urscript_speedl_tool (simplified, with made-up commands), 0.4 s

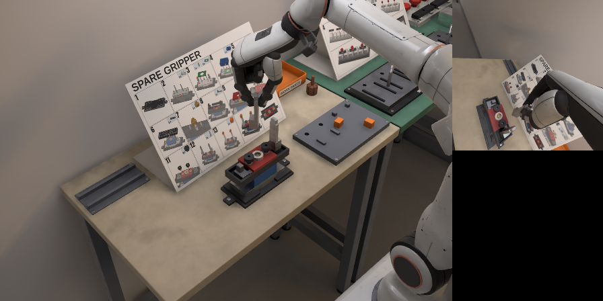R 41 704 956, 0 100 2, -98 0 22, 0, tips 21 53 176, 23 77 177, 9 64 89, -15 61 79, -31 59 72. Base. Camera 942, -3 67 74, 100 4 0

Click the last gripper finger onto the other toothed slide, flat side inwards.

speedl(in_tool([0.061, 0.019, -0.036, 0.00, 0.00, -0.73]), a=5)
rq_move(255)
set_thumb([0.000, 0.000, 0.000])
set_index([0.000, 0.000, 0.000])
set_middle([0.000, 0.000, 0.000])
set_ring([0.000, 0.000, 0.000])
set_little([0.000, 0.000, 0.000])
set_base([0.000, 0.000, 0.000])
